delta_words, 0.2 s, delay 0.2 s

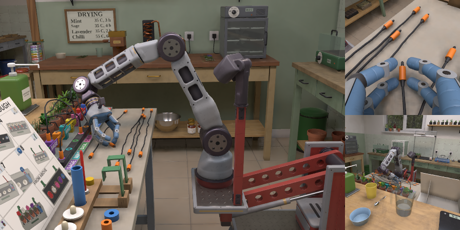R -239 468 1204, 46 64 -61, -80 0 -60, 13, tips 18 -15 147, 18 14 146, -18 15 146, -18 -14 146. Base. Camera 1295, -1 30 95, 100 2 0

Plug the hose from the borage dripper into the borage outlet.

R down 3 tipaway 0 open 16t500492500i500508500m500480491r500519491 B500500500
